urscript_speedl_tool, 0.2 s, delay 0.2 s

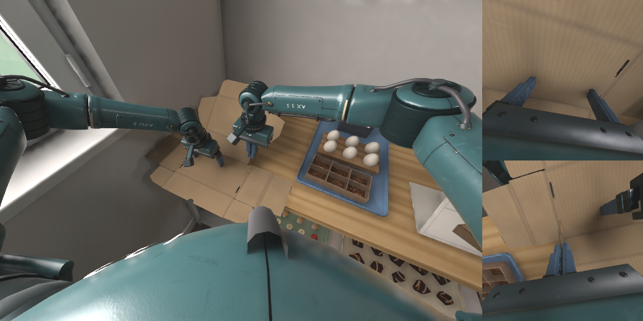R 36 436 397, 2 100 2, -90 1 44, 3. L -123 499 429, 10 97 21, -91 0 42, 100. Base. Head 6 50. Camera 1356, 0 76 64, 100 0 0

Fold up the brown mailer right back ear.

speedl(in_tool([0.070, 0.003, 0.057, 0.00, 0.00, 0.00]), a=5) # right
rq_move(245) # right
speedl(in_tool([0.000, 0.000, 0.000, 0.00, 0.00, 0.00]), a=5) # left
rq_move(23) # left
set_base([0.000, 0.000, 0.00])
set_head([0.00, 0.00])
